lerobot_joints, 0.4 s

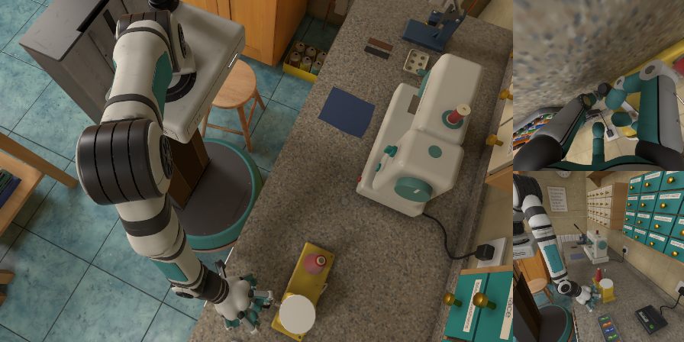R joints 56 57 110 -71 -36 19, 477 -373 34, 67 0 -74, 74 0 67, 20, tips 0 -1 146, 26 -9 108, 16 21 108, -16 22 108, -25 -8 108. Torso joints 881. Camera 452 -336 1013, -14 30 -94, 90 43 0
{"j1.pos": 56.4, "j2.pos": 57.2, "j3.pos": 109.7, "j4.pos": -71.1, "j5.pos": -36.4, "j6.pos": 18.7, "grip.pos": 13, "thumb_x.pos": 0.0, "thumb_y.pos": -0.6, "thumb_z.pos": 146.3, "index_x.pos": 26.0, "index_y.pos": -8.6, "index_z.pos": 107.8, "middle_x.pos": 16.0, "middle_y.pos": 21.4, "middle_z.pos": 108.3, "ring_x.pos": -15.8, "ring_y.pos": 21.7, "ring_z.pos": 107.9, "little_x.pos": -25.3, "little_y.pos": -8.2, "little_z.pos": 108.3, "t1.pos": 880.5}

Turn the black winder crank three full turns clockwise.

{"j1.pos": 51.9, "j2.pos": 55.4, "j3.pos": 117.3, "j4.pos": -59.2, "j5.pos": -38.0, "j6.pos": 9.4, "grip.pos": 14, "thumb_x.pos": 0.0, "thumb_y.pos": -4.2, "thumb_z.pos": 148.1, "index_x.pos": 26.0, "index_y.pos": -8.7, "index_z.pos": 107.7, "middle_x.pos": 15.8, "middle_y.pos": 21.7, "middle_z.pos": 108.6, "ring_x.pos": -15.5, "ring_y.pos": 22.0, "ring_z.pos": 107.8, "little_x.pos": -25.7, "little_y.pos": -7.7, "little_z.pos": 108.7, "t1.pos": 880.6}
